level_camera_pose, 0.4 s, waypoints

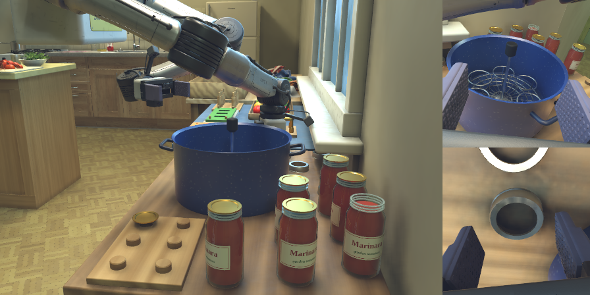R 140 329 1074, -1 100 0, 13 0 -99, 71. L -128 148 1036, 74 0 -67, -67 0 -74, 86. Base. Camera 378, 0 28 96, 100 0 0
R535582518499600500513500401071 L468537509574500433433500426086 B500500500

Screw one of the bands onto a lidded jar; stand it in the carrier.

R535590518500600500513500401071
